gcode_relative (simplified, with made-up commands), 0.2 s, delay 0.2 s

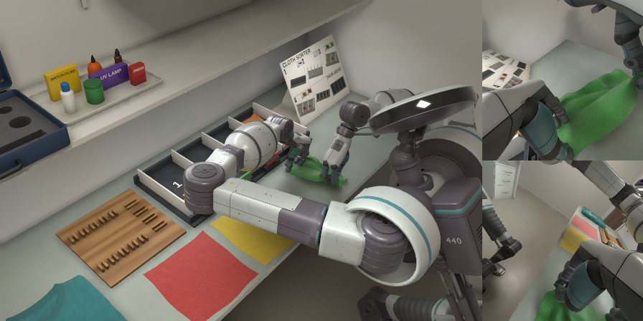R 443 -161 60, 0 1 -100, -4 100 1, 0, tips 21 40 152, 30 57 153, 6 55 152. L 620 -193 21, 0 -2 -100, -3 100 -2, 40, tips 15 -8 153, 30 -68 154, 6 -68 154. Base. Camera -143 965 1131, 53 -57 -63, -72 -69 2

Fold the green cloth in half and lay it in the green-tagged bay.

T2 G91 G1 X0.0 Y0.0 Z0.0 A0.0 B0.0 C0.0 S25.9
T2 M100 (thumb) 3.0 -17.2 0.3
